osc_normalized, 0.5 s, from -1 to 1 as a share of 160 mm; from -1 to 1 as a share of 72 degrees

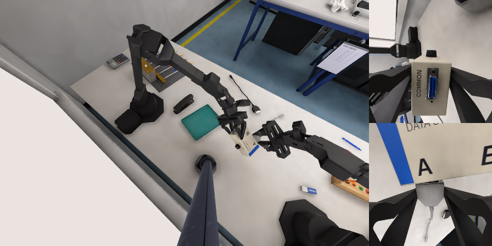R 235 -112 106, 16 42 -89, 28 85 45, 39. L 170 -34 132, -34 -79 -50, 12 49 -86, 46. Camera -113 38 646, 33 26 -91, 62 -78 0

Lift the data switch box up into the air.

[0.007, 0.021, 0.023, -0.017, -0.079, 0.162, -0.05, -0.015, -0.007, 0.007, -0.003, 0.003, -0.002, -0.25]
